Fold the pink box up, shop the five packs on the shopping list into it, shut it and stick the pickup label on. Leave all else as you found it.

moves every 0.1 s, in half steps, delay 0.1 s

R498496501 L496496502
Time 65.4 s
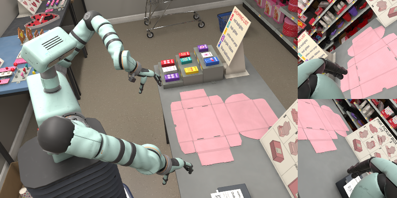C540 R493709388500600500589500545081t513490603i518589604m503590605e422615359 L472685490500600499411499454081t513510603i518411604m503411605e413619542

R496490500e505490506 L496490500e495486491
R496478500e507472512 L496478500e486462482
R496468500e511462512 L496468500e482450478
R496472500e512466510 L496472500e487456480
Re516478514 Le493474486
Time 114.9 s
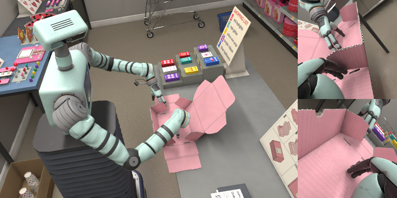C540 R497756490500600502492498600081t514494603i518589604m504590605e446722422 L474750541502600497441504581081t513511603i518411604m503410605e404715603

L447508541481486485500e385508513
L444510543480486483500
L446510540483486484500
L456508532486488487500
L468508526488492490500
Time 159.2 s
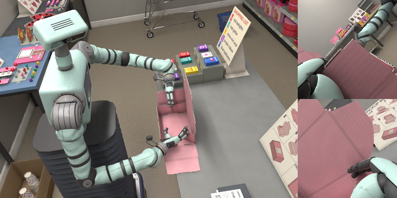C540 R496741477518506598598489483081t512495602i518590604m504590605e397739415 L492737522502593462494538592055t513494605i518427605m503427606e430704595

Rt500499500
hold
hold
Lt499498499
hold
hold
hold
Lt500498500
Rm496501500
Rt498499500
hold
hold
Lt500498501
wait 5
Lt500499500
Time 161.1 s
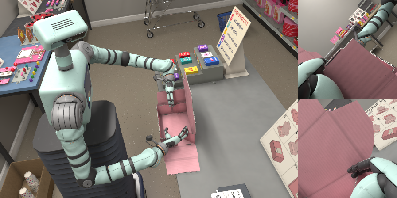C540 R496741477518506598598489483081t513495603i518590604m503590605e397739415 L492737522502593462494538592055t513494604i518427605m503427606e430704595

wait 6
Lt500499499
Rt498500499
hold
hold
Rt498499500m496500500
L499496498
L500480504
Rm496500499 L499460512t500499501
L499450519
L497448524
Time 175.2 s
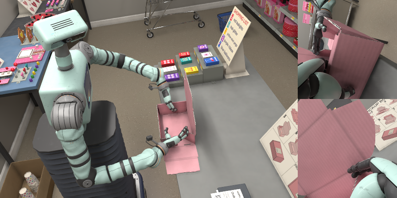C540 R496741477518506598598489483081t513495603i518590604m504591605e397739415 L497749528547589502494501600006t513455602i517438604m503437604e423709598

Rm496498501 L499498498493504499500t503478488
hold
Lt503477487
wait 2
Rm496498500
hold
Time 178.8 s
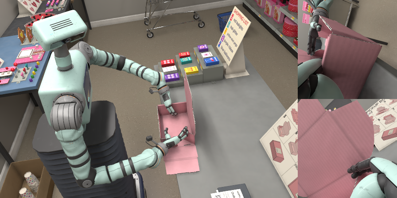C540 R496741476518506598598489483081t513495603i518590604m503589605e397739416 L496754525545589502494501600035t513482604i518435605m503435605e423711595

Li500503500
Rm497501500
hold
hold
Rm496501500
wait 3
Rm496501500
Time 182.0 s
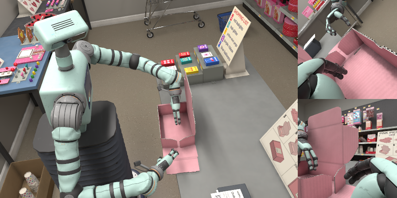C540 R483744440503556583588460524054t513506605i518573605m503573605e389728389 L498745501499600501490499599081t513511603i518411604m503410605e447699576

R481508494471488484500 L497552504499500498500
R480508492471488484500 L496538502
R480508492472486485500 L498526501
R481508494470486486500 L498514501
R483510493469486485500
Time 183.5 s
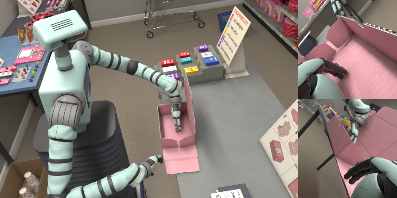C540 R469754432518595526554469578054t513506605i518573605m503573605e382720381 L498756501501600498490502599081t513511603i518411604m504411605e443706573

R498500501502500499500 Lm499499501
R495510503510506493500 Lt499499500
R489520506518512486500e452528550
R488524507520514483500e447530562
R488526507520514483500e451524562 Lm499498501
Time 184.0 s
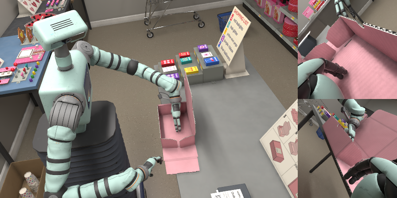C540 R468757433526591533555458572054t513506605i518573605m503573605e377723386 L498756501501600498490503599081t513511603i518411604m503411605e443706573

R488528507520514483500 Lm499498502
R488528507520514483500
R488526507520514483500
R489528508518512484500 Lt501500500
R499532512519512481500e495518559
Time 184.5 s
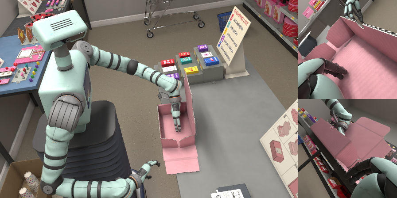C540 R465764435545577545555436554054t513506605i518573605m503573605e365729404 L497756502501600497490503599081t512510603i518411604m503410606e443706573

R510534515518512479500e510520553 Lm500498500
R515536515517512477500e520522555
R516534514517510480500
R524518512511506487500
R533504507
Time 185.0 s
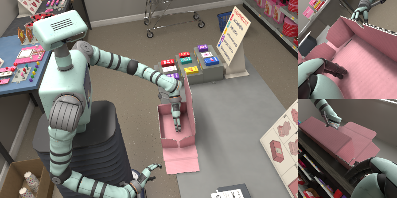C540 R469773440563558551545419536054t513506605i518573605m503573605e368735419 L498756502501600497490503599081t513510603i518411604m504410605e443706573

R539500505
R540498504
R538498503
R535494502
R522476500 Lt499500500m500499501
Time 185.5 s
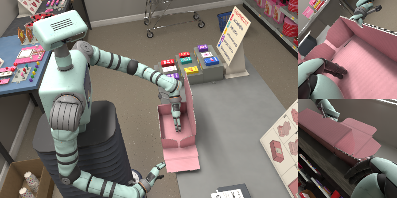C540 R479773441564557552545418535054t513506605i518573605m503572605e377738420 L498756501501600498490503599081t513510603i518411604m503410605e443706573

R508456494
R500442491496500505500e478486458 Lt499500499
R498438492491496509500e480480436
R501444497489492513500 Lm500500501
R504450500488488515500m500502500 Lt500500501
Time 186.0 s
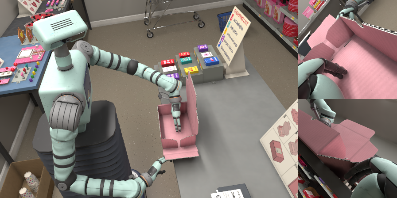C540 R481761440560563550548422540053t513506605i518572605m503572605e376735411 L498756501501600498490502599081t512510602i518411604m503410605e443706573

R504454500486486516500
R505456502485486515500
R507460505486482512500m500499500
R511464508489480510500m500499500
R512468510489478510500
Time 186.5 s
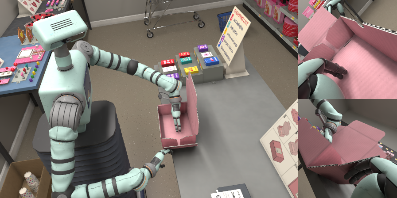C540 R482750441543577548551436557054t513506605i518572605m503573605e382727389 L498756501501600498490502599081t512510603i518411604m503410605e443706573

R512468510489478510500i500502500 Lt501500500
R512468510489480508500
R510468511487478509500
R512470514489476508500
R514472518489476506500 Lm500500501
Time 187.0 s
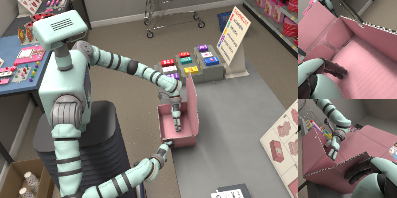C540 R485742443526585545543448574054t513506605i517572606m503572605e398717376 L498756501501600498490502599081t513510603i518411604m503410605e443706573

R514474518488476504500
R514476518489476506500
R515474519489476506500i501502499
R514474522488476504500
R518476529490476503500
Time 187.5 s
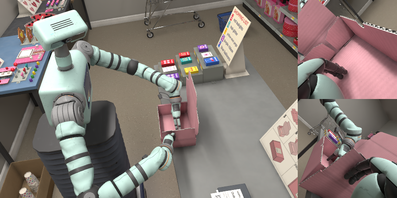C540 R489736448512591541526458587053t513506605i518572605m503572605e416710373 L498756501501600498490502599081t513511603i518411604m503410605e443706573

R522478538490474503500m500501500
R524480542489472501500i500501500
R523482544492472502500
R521494548496474502500i500500501
R517506550500476500500
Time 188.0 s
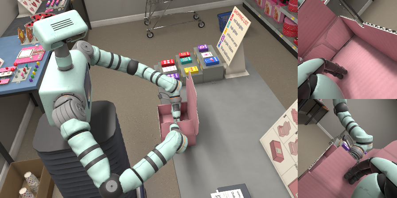C540 R494732457502594535506465594053t513506605i518572605m503572605e435705380 L498756501501600498490502599081t513511603i518411604m503410605e443706573

R508520545504484498500i499503501 Lt500500499
R501528536506496499500i499504500
R497520520m500502500
Lt501499500
R500500500500500500500i500499500 Lt500500501m500500502
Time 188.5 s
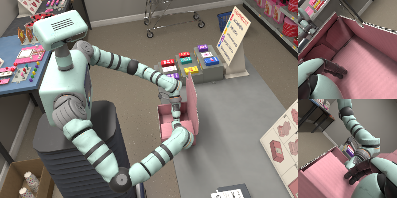C540 R495737467498593537495463593054t513506605i517574606m503572605e441709388 L498756501501600498490502599081t513510602i518411604m503410605e443706573

R500500500
Lt500499501
Lt499500500
Lt500501500
R501508502499500498500t500503500i500497500m500496501
R504530507499500489500i500496500
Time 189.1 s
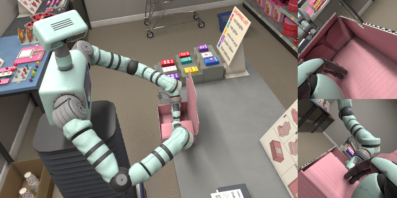C540 R495737467497593538495462592054t513506605i517573606m503573605e441709389 L498756501501600498490503599081t513510603i518411604m503410606e443706573

R505544509498500483500i500496500m500495500
R505536504492500481500t500503500i500496500m500495500
R504522500488502481500t500503500i500499500m500497500 Lt500499500
R504518498485504481500t500504500i500501500m500501500
R503516496483504480500m500501500
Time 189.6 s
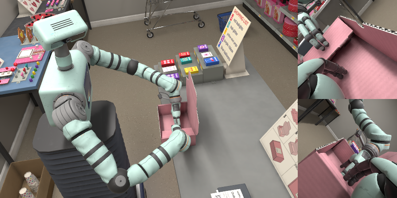C540 R497745468511594533490468594046t513510605i518569606m504568606e439713391 L498756501501600497490503599081t513511603i518411604m503410606e443706573

R503514496479504482500t500504500 Lm501501500
R504512498479506482500t500504500
R504510498478506480500t499504500i500500499
R503510496478508480500t499505500i500500499
R503508496479508482500i500499500
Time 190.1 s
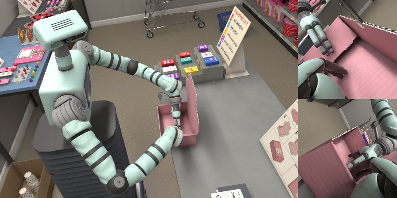C540 R498749467527595517490485598043t513515605i518571605m504569606e437713389 L498756501501600498490502599081t513510603i518411604m503410604e443706573

R503506496481508481500t500505500i500499501 Lm500501502
R504504495483508480500t500505500i500499501 Lm500502502
R503504494483508484500t500505500
R502504495485508492500t500505500i500499500
R502502495489506497500t500504500i499500500 Lm501502502
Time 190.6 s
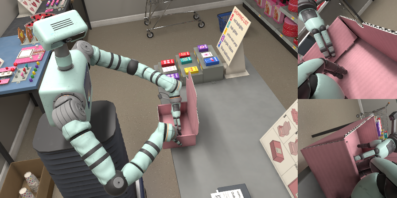C540 R499750466546589496497506600037t513522605i518573605m504570606e436715390 L498756501501600498490502599081t513510603i518411604m503410605e443706573

R502500495493504499500t500504500i499500500 Lt500500499
R502500495496504500500t500505500i500499500 Lt500501499
R500500496t500505500i501500500m500499500 Lt500502499
R500500496500500500500t500505500m500499500 Lt500500501
R502498495504498500500t500505500
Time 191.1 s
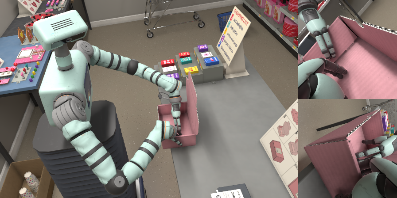C540 R500751464547588489501512599031t513529605i518574605m504570606e436715390 L498756501501600498490503599081t513511602i518411604m504410605e443706573

R503498494507496501500t500505500m500499500 Lm500503502
R502498495510494502500t500506499
R502498495510494502500t501509496i499493500m500496499
R501498493509496500500t502519491i499485499m500491498
R500500496511496499500t503527484i499478497m500487497 Lt500499501
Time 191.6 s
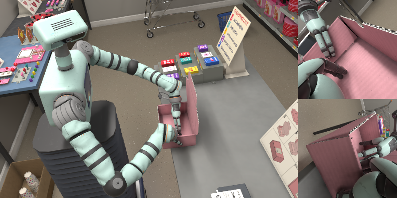C540 R500751464547588496497506600026t513535605i518574605m504571606e435714388 L498756501501600497490503599081t513511603i518411604m503410605e443706573

R498498496512494501500t503524486
R499498498510494502500t503524487i500481498m500489498
R501498497509496500500i500481497 Lt500498500
R499496498507496501500
Rt502518491i499487498m500492498
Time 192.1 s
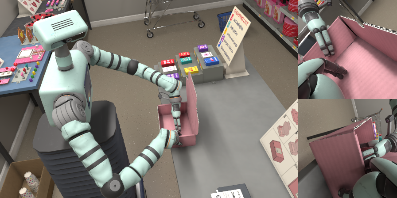C540 R500751463546588507493496600016t513539603i518568605m504567605e433714386 L498756501501600497490503599081t513511603i518411604m504410605e443706573

R498496501t501516492m500494499
Rt502518489i500489498m500495498 Lt500501500m500502501
Rt502521488i500487498m500493498
hold
R497494504495504498500t502522488i499485497m500491498
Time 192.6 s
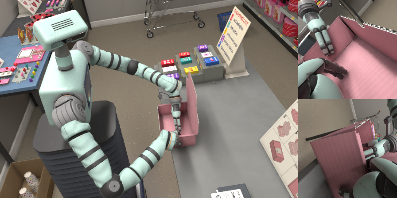C540 R501751462546588508491495600011t513541602i518564605m504564604e432714386 L498756501501600497490503599081t513510603i518411604m504411605e443706573

R497490506486508499500
R497488508487508500500t502522489i500486497m500491498
R497490508493504499500t502523489i500488497m500493498 Lm500501501
R498492505502498499500t502524488m500493498
R499492503509496500500t502526487i499488496m500492498 Lm500500502
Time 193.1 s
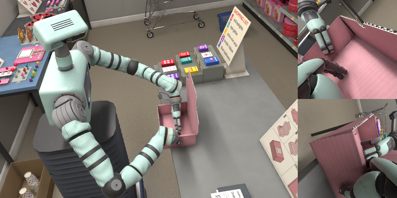C540 R500751462547588499496503600004t513543603i518559605m503560604e434714387 L498756501501600498490502599081t513510603i518411604m504411605e443706573

R499494503512494501500t502526486
R500494504512494501500
R500494504509496500500i500487496 Lm499500501
R500494504506498499500
Lm499499501
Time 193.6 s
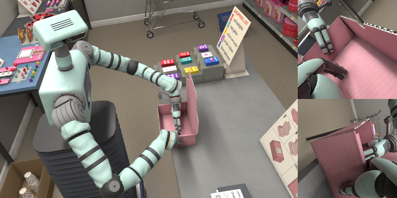C540 R500751462546589507492496600004t513543604i517560605m503560605e433713385 L498756501501600498490502599081t513511603i518411604m504411606e443706573

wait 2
Lm500499501
hold
Lm500498501
hold
R499494507500500500500
R499498507496502500500
R499500507491504500500
R499504507491506500500
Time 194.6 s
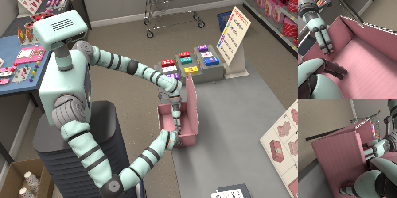C540 R500751462546588508492495600004t513544603i518559605m503560605e433713385 L498756501501600498490502599081t513511603i518411604m504411605e443706573

R499508507493506499500t502524486 Lm500498501
R499510507493504499500
R501510506491504500500 Lm500497501
R501510506
hold
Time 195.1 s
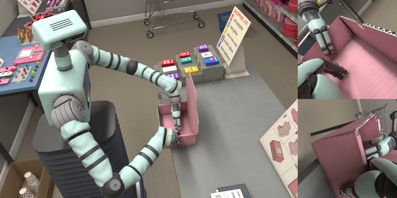C540 R500752462547588498497503600004t512543603i517559604m503559604e434714387 L497756501501600498490502599081t513511603i518411604m503411605e443706573

R502510504t505527485i500487497m501493498
Lm501497500
hold
hold
R502510504504496503500t504524487i500489497m500494498
R502508504508494503500t502510496i500495499m500497499
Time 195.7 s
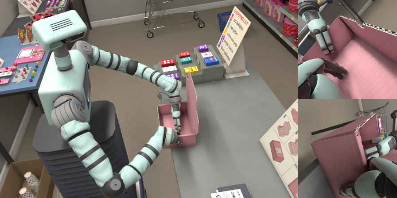C540 R500752462547588498497504600004t512543604i517559605m503559604e434714387 L498756501501600498490502599081t513511603i518411604m503410605e443706573

Rt500499500i500501500m500501500
Rt500499500
R500506504t500499499i500502500m500502500
Rt501500499i500503500m500503500
R499504503t501497498i500505500m500505500
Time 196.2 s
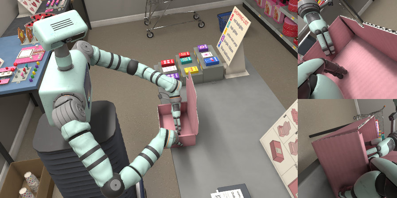C540 R500753463546589502495500600009t511538605i517560605m503560604e433714387 L498756501501600498490502599081t513510603i518411604m504410605e443706573

R499510503t502487499i500510501m500509501
R500512500t502478499i500507501m500507501
R499512498t501479499i500503500m500503500
R501514497t500489501i500499500m500499500 Lt500500499m500499501
R501516497t500498501i500497500m500497500
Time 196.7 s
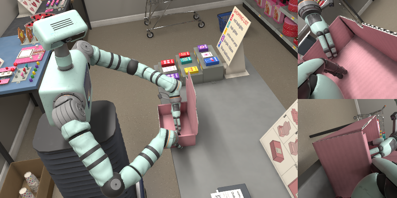C540 R500754463546589502495500600037t513520603i517569606m503569605e433714387 L498756502501600498490502599081t513510603i518411604m503409605e443706573

R500516496i500496500m500496500
R502516495i500496500m500496500 Lm501500502
R502516495i500496500m500495500 Lt500500501
Ri500496500m500496500 Lm501501502
Rm500497500 Lt500500501
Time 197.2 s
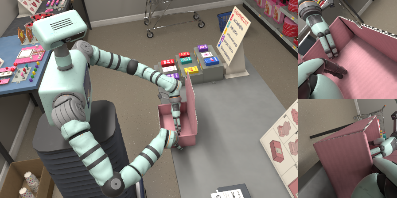C540 R500755464545589502495500600034t513518604i517564605m503564605e434715388 L498756502501600498490502599081t513510602i518411604m503409605e443706573

Lm501501501
Lm501501501
hold
Lm501501501
Lm501502501
Rt500502500i500497500m500498500 L497508499t500498500i500506501m501504500
R503508496t500504500i500495500m500496500 L497490499t500496501i500508501m500506500
R502502499i500495500m500495500 L498466501t500494501i500507501
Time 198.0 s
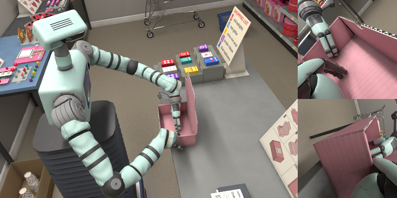C540 R500755464545589502495500600030t513518604i517561605m503560605e434715388 L497756502501600498490502599081t513510603i518412605m503409605e443706573

R501496502t500504500i500495500m500495500e494508505 L500436500t500492501i500505500m500505500
R498490505t500504500i500495500m500495500 L497416504503502501500i500505500m500505500
R497488508i500495500m500495500 L497406511502502499500t500495500i500505500m500505500
R497486508t500504500i500494500m500495500 L497410524500502496500t500496500i500505500m500505500
R497490506t500504500i500494500m500495500 L496436552500502487500t500496500i500505500m500505500
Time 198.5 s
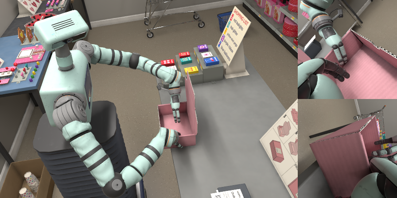C540 R500753465546589502495500600017t513524604i517553606m503553605e434715388 L498739503500600501491499600068t513501605i518423605m503418605e447698578

Rt499504500i500494500m500495500 L495466580500504479500t500495500i500505500m500505500
Rt499504500i500494500m500495500 L494494587500506475500t500495500i500505500m500505500
Rt499500500i500499499m500495500 L494514578501504472500t500496500i500505500m500505500
Rt500503499i500496498m500499499 L495540550501502472500t500496500i500505500m500505500
Rt501509497i500494497m500499498 L495560521501502472500t500496500i500505500m500505500
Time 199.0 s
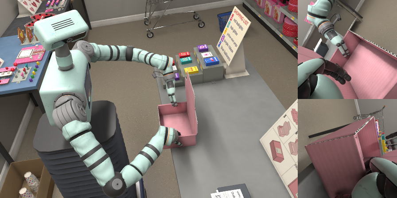C540 R500752465546589502495500600007t513526605i517546606m503546606e434715388 L497732521521598501494501600054t513494605i518431605m504426605e437696594

Rt502514495i500492497m500498498 L494568505501500472500t500496500i500505500m500505500
Rt501515495i499491497m500497498 L494568501502500474500t500496500i500505500m500505500
Rt501513496i499491497 L495556498502500478500t500496500i500505500m500505500
L496540500501500484500t500496500i500505500m500505500
L496520500t500496500i500505500m500505500
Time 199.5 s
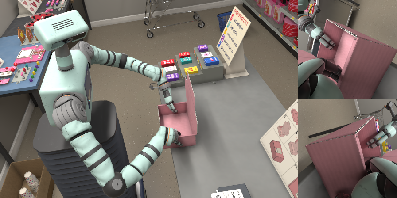C540 R500752465546589502495500600005t513528604i517546605m503547604e434715388 L497749524543590502495500600041t513489605i518438605m504433605e425709595

L497506499501500497500t500496500i500505500m500505500
Lt500496500i500505500m500505500
Lt500495500i500505500m500505500
Lt500495500i500505500m500505500
Lt500495500i500505500m500505500
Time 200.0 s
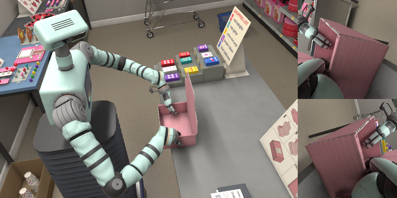C540 R500752465546589502495500600005t513528604i517545606m503546604e434715388 L497752524547588502495500600027t513483605i518446605m504441605e423711595

Lt500495500i500506500m500505500
Lt500495500i500506500m500505500
Lt500495500i500506500m500505500
Lt500495500i500506500m500505500
Lt500495500i500501499m500505500
